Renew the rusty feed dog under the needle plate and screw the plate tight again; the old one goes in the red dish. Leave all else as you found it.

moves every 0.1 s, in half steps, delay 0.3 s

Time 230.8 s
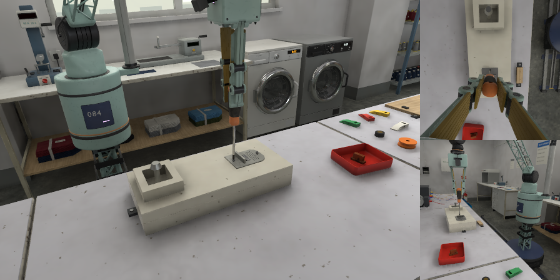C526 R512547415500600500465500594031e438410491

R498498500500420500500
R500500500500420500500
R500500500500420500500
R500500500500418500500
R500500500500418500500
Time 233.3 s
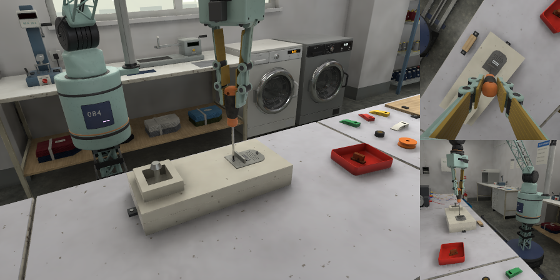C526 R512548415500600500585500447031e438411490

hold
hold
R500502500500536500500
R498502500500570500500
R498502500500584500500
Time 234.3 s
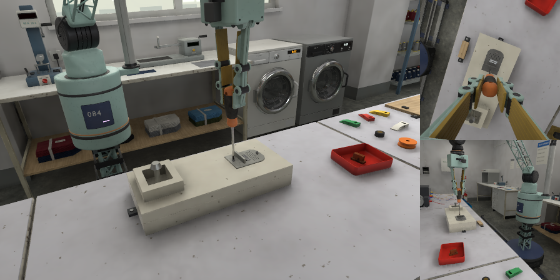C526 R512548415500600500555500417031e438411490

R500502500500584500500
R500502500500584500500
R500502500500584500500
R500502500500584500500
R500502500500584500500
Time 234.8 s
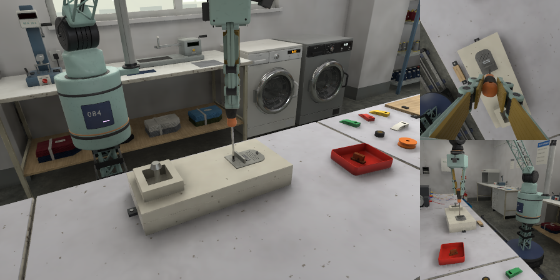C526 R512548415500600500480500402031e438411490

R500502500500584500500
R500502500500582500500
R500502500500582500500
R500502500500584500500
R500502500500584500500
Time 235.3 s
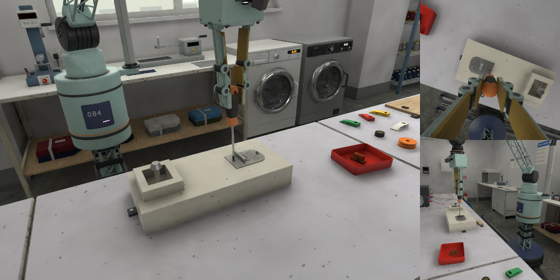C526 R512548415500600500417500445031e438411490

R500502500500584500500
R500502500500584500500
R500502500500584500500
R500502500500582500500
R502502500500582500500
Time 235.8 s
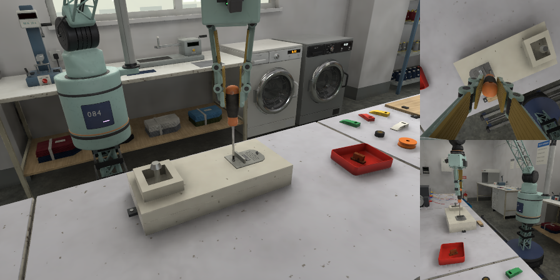C526 R512548415500600500402500519031e438411490

R502502500500584500500
R500502500500584500500
R500502500500584500500
R500502500500584500500
R500502500500584500500
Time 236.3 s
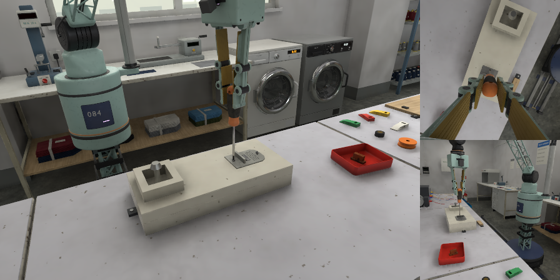C526 R512548415500600500444500583031e438411490

R502502498500582500500
R502502498500582500500
R500502500500584500500
R500502500500566500500
R500502500500532500500
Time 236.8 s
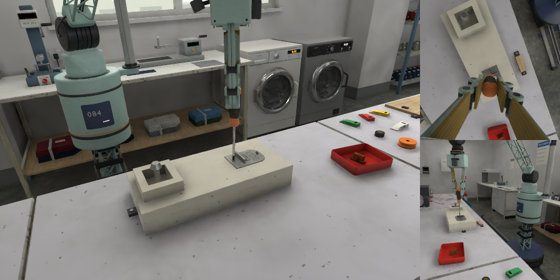C526 R512548415500600500518500598031e438411490

hold
hold
hold
R500498500500484500500
R500496500500466500500
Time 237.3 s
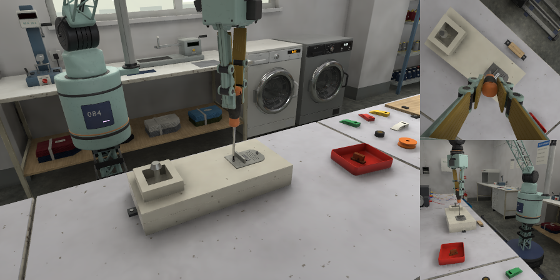C526 R512548415500600500553500585031e438411490

R500494500500444500500
R500496500500426500500
R500498500500420500500
R500500500500420500500
R500500500500420500500
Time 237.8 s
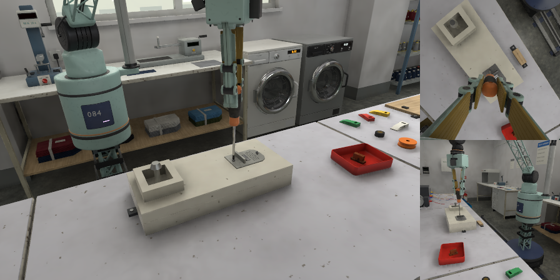C526 R512547415500600500525500597031e438411490

R500500500500418500500
R498500500500418500500
R498498500500420500500
R500498500500420500500
R500500500502418500500
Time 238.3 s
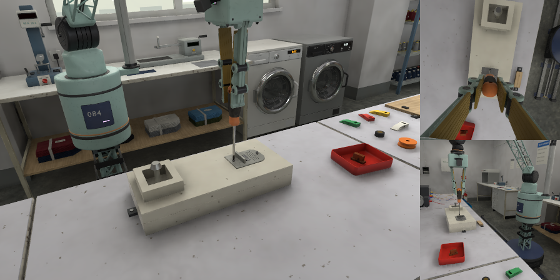C526 R512547415500600500451500587031e438410491

R500500500502418500500
R498500500500420500500
R498498500500420500500
R500500500500420500500
R500500500500420500500
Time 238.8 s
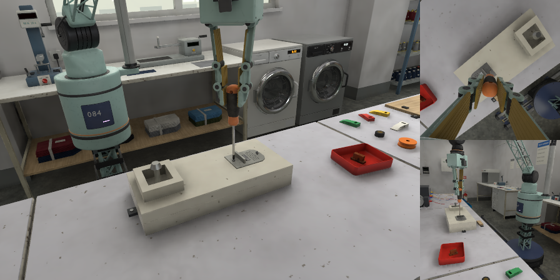C526 R512547415500600501405499530031e438411490

R500500500500418500500
R500498500500418500500
R500500498500418500500
R500500498500420500500
R500500500500420500500
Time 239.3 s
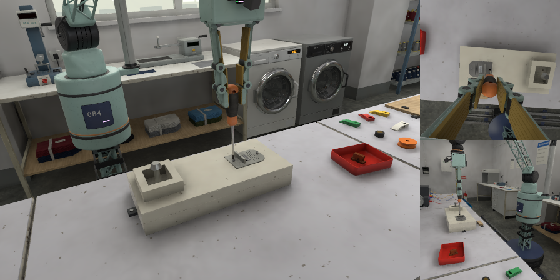C526 R511547415500600500410500456031e438410490

R500500500500420500500
R500498500500418500500
R500498500500418500500
R500500500500420500500
R500500498500420500500
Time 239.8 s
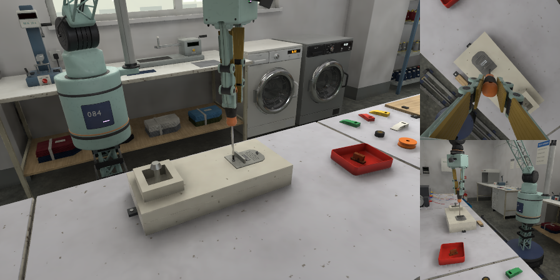C526 R512547415500600500465500406031e438410490

R500500498500418500500
R500502500502418500500
R502504500500420500500
R502504500500420500500
R500504500500418500500
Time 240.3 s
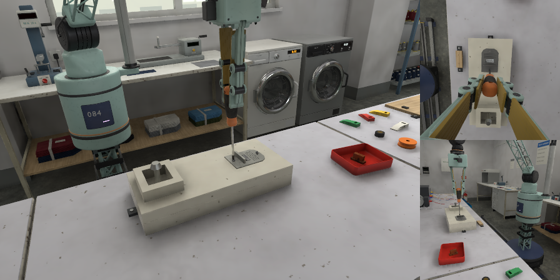C526 R512547414500600500539500408031e438411490

R500504500500418500500
R500504500500438500500
R500502500500470500500
hold
hold
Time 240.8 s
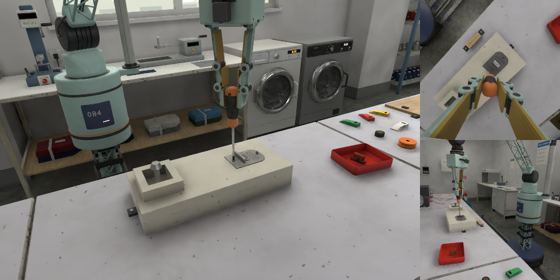C526 R512548414500600500591500459031e438411490

R500502500500536500500
R500502500500570500500
R500502500500584500500
R500502500500586500500
R500502500500586500500
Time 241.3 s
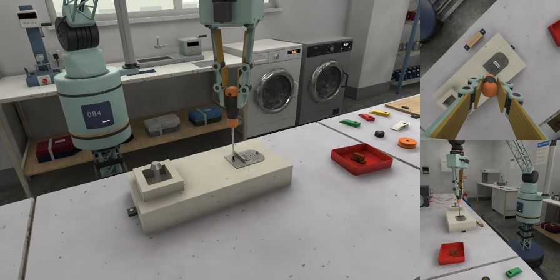C526 R512548414500600500587500451031e438411490

R500502500500586500500
R500502500500584500500
R500502502500584500500
R500502502500586500500
R500502500500586500500
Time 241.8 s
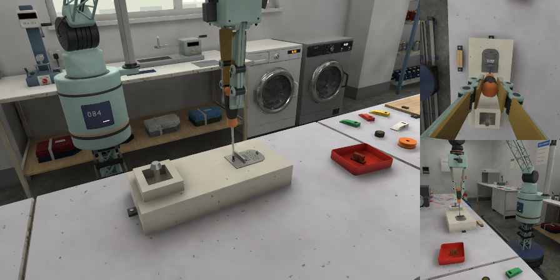C526 R512548414500600500534500406031e438411490

R500502500500584500500
R500502500500584500500
R500502500500584500500
R500502500500584500500
R500502500500582500500
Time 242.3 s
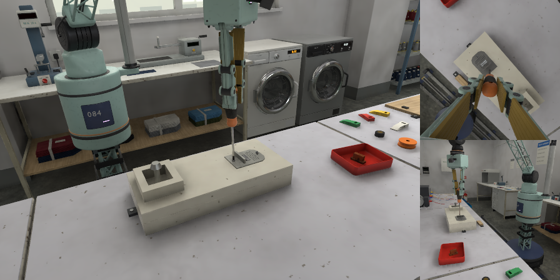C526 R512548415500600500451500413031e438411490

R500502502500582500500
R500502500500584500500
R500502500500584500500
R500502500500584500500
R500502500500584500500
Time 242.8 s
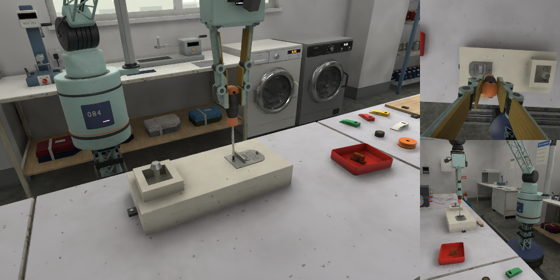C526 R512548415500600500404500473031e438411490

R500502500500584500500
R500502500500582500500
R502502500500582500500
R502502500500584500500
R500502500500584500500
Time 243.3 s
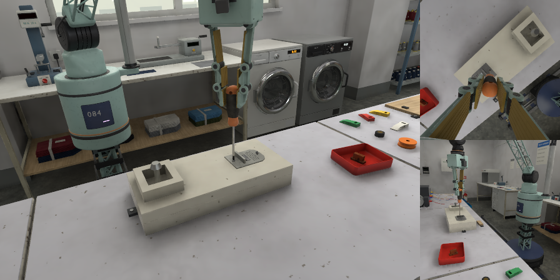C526 R512548415500600500413500549031e438411490

R500502498500584500500
R500502498500584500500
R500502500500584500500
R500502500500582500500
R500502500500582500500
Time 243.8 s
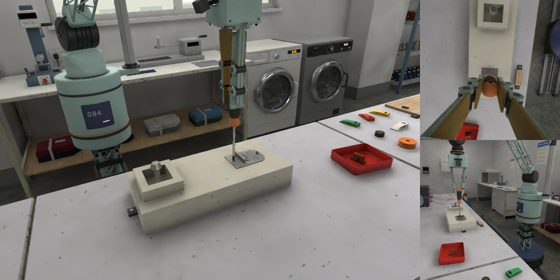C526 R512548415500600500472500596031e438411490

R500502500500584500500
R502502500500566500500
R500502500500532500500
hold
hold
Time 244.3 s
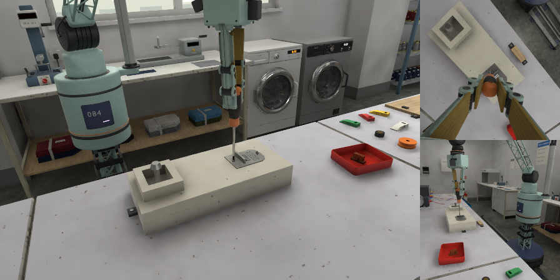C526 R512548415500600500547500588031e438411490

R500498500500484500500
R502496500500466500500
R502494500500444500500
R500496500500426500500
R500498500500418500500
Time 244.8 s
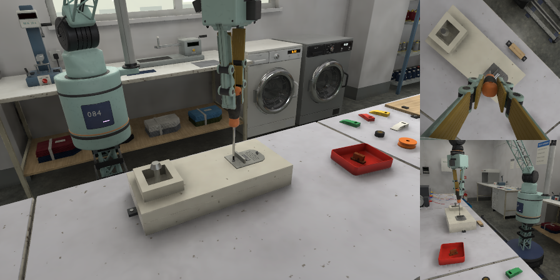C526 R512548415500600500547500588031e438411490

R500500500500420500500
R500500500500420500500
R498500500500418500500
R498498500500418500500
R500498500500420500500
